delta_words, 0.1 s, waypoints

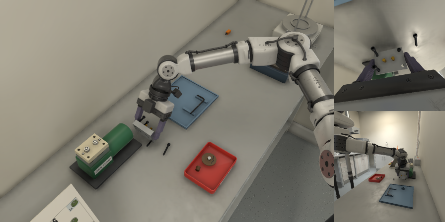R -47 818 638, -30 88 -38, 78 -1 -63, 78. Base. Camera 866, 2 75 66, 100 -3 0

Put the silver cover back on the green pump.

R left 10 up 45 near 9 tipaway 10 ccw 7 tipright 7 close 10 B500500500
